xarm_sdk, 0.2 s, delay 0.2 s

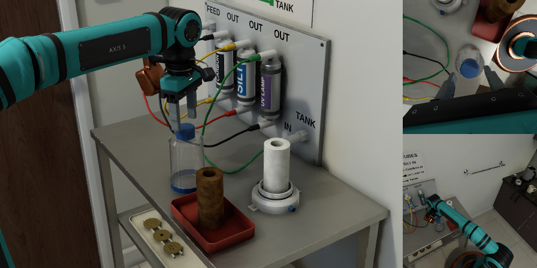R 504 226 184, 0 0 -100, -75 -66 0, 64. Camera 182 -844 719, 29 84 -46, 94 -34 -4
arm.set_servo_cartesian([503.5, 225.7, 184.1, 180.0, -0.3, -48.9])
arm.set_gripper_position(493)

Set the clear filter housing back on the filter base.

arm.set_servo_cartesian([504.5, 223.6, 154.5, 180.0, -0.3, -48.9])
